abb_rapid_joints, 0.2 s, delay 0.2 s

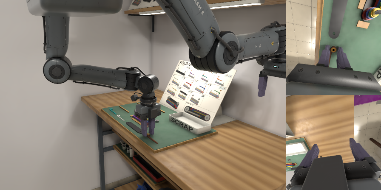R joints 39 -3 -5 61 2 -100 3, 636 -194 224, 0 0 -100, 0 -100 0, 94. L joints -11 7 -17 97 -40 -84 -32, 314 133 33, 0 0 -100, 100 2 0, 24. Torso joints 650. Base. Camera -161 -628 452, 49 83 -28, 86 -51 0
T_ROB_R: MoveAbsJ [38.9,-3.1,-4.6,61.2,2.5,-100.2,3.1], vmax, fine, tool0;
T_ROB_R: g_MoveTo 94.0;
T_ROB_L: MoveAbsJ [-10.8,7.4,-16.7,97.5,-39.7,-83.7,-31.7], vmax, fine, tool0;
T_ROB_L: g_MoveTo 24.4;
Set_torso [649.7];
Set_base [0.0,0.0,0.0];

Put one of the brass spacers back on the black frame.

T_ROB_L: MoveAbsJ [-10.8,7.6,-16.8,97.4,-39.6,-83.5,-31.7], vmax, fine, tool0;
T_ROB_L: g_MoveTo 17.4;
Set_base [-0.1,0.1,0.0];
